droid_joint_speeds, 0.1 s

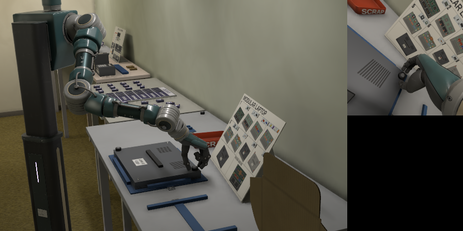R joints -53 15 75 79 82 -54 -49, -59 -639 51, -1 1 -100, 77 -64 -1, 30, tips 15 24 124, 23 69 125, 6 69 125, -10 40 66, -22 39 60. Torso joints 812. Base. Camera -1530 -1275 704, 86 42 -28, 42 -91 -4

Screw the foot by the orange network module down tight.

[0.02, 0.65, -0.06, -1.03, 0.68, -1.18, -2.15, 0.69, 0.000, 0.000, 0.000, 0.000, 0.000, 0.000, 0.000, 0.000, 0.000, 0.000, 0.000, 0.000, 0.000, 0.000, 0.000, 0.000, 0.000, 0.000, 0.00]
